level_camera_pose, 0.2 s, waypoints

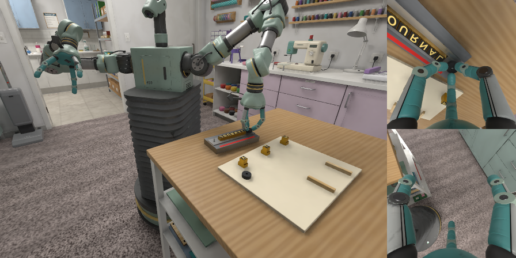R -503 140 741, 8 73 -68, -92 31 22, 142, tips 0 -82 147, 71 41 147, -71 41 147. L 229 330 708, -1 100 0, -19 0 98, 17, tips 0 16 146, 15 -8 146, -14 -8 146. Base. Camera 1166, 0 43 90, 100 1 0
R374535435508573432408531522142t500500500i500500500m500500500 L557583427499600500481500598017t500500500i500500500m500500500 B500500500

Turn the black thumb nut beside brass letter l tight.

L557583427499600500433500575022t500504501i501499500m498499501
